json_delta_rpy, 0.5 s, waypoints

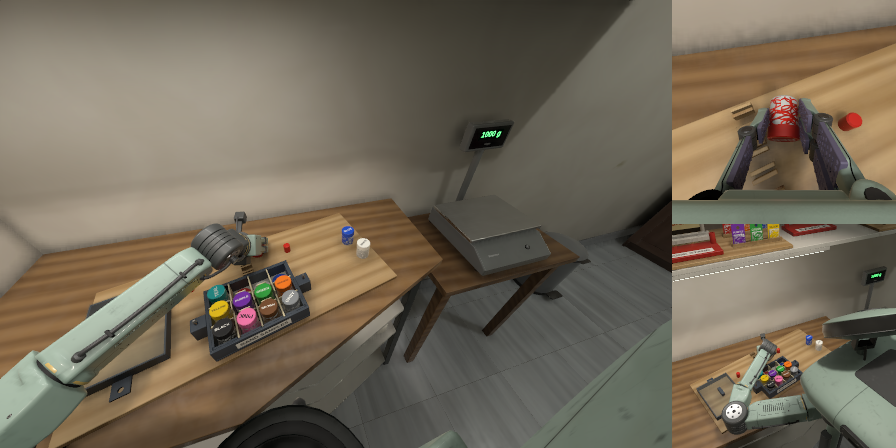R 774 -34 866, 66 -27 -70, -38 -93 0, 37. Base. Camera 232 -38 1354, 69 -34 -64, -44 -90 0

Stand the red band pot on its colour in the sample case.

{"arm": {"position": {"x": 0.7, "y": -0.1, "z": 28.3}, "rotation": {"roll": -2.0, "pitch": 4.7, "yaw": 3.9}, "grip": 0.23}}
